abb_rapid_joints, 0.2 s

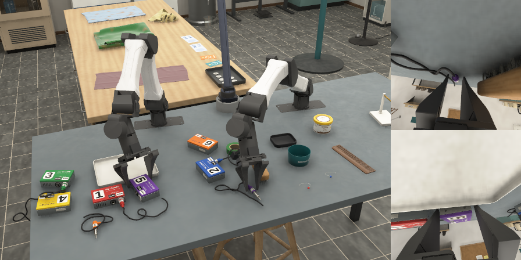R joints -21 15 116 20 66 -36, 448 -398 17, 56 22 -80, -37 93 0, 75. L joints 41 60 45 40 116 33, 552 -57 13, 67 -1 -74, 0 100 -1, 31. Camera 1529 -363 831, -85 12 -51, 17 99 -4
T_ROB_R: MoveAbsJ [-20.7,15.0,116.0,20.2,66.0,-36.2], vmax, fine, tool0;
T_ROB_R: g_MoveTo 74.7;
T_ROB_L: MoveAbsJ [40.8,60.0,45.2,40.0,115.6,32.8], vmax, fine, tool0;
T_ROB_L: g_MoveTo 30.5;

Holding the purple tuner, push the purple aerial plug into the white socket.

T_ROB_R: MoveAbsJ [-20.7,15.2,116.0,20.1,66.0,-36.1], vmax, fine, tool0;
